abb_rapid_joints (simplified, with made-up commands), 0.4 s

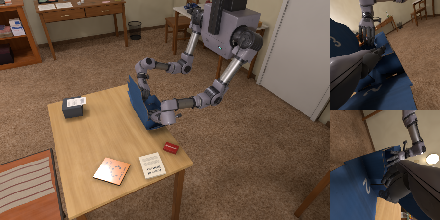R joints 13 -2 100 46 -87 -105, 539 -116 811, 56 19 -80, -22 97 8, 19, tips 15 30 124, 22 64 125, 5 64 125, -12 64 122, -32 64 110. L joints 25 -3 77 46 -100 -73, 502 105 759, -12 -18 -98, -9 98 -17, 30, tips 57 -103 74, 30 -143 97, 5 -154 102, -20 -145 97, -44 -122 85. Torso joints 422. Base. Camera 970 992 1702, -38 -67 -64, -88 47 2
T_ROB_R: MoveAbsJ [13.2,-2.1,100.0,45.9,-86.8,-104.8], v10, fine, tool0;
T_ROB_R: g_MoveTo 19.4;
T_ROB_R: Set_thumb [15.1,29.6,124.0];
T_ROB_R: Set_index [22.0,63.9,125.2];
T_ROB_R: Set_middle [5.0,64.0,124.9];
T_ROB_R: Set_ring [-12.3,64.1,121.6];
T_ROB_R: Set_little [-31.7,64.2,109.7];
T_ROB_L: MoveAbsJ [24.5,-2.6,76.5,46.0,-99.5,-73.2], v10, fine, tool0;
T_ROB_L: g_MoveTo 29.8;
T_ROB_L: Set_thumb [56.8,-103.5,74.3];
T_ROB_L: Set_index [30.3,-142.9,97.1];
T_ROB_L: Set_middle [5.0,-153.6,101.8];
T_ROB_L: Set_ring [-20.1,-144.5,97.4];
T_ROB_L: Set_little [-44.3,-122.0,85.1];
Set_torso [421.7];
Set_base [0.0,0.0,0.0];

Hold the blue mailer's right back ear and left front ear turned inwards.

T_ROB_R: MoveAbsJ [10.9,-5.0,109.4,39.5,-89.7,-90.9], v100, fine, tool0;
T_ROB_R: g_MoveTo 26.2;
T_ROB_R: Set_thumb [15.1,26.2,124.8];
T_ROB_R: Set_index [22.7,67.5,125.3];
T_ROB_R: Set_middle [5.0,67.7,125.7];
T_ROB_R: Set_ring [-13.1,67.5,121.7];
T_ROB_R: Set_little [-32.3,68.7,109.8];
T_ROB_L: MoveAbsJ [23.6,-2.6,76.6,45.7,-98.9,-73.9], v20, fine, tool0;
T_ROB_L: g_MoveTo 29.7;
T_ROB_L: Set_thumb [56.4,-103.9,74.2];
T_ROB_L: Set_index [30.6,-143.6,96.4];
T_ROB_L: Set_middle [5.0,-153.0,102.2];
T_ROB_L: Set_ring [-19.8,-144.6,97.4];
T_ROB_L: Set_little [-44.5,-121.9,85.2];
Set_base [0.1,0.0,0.0];
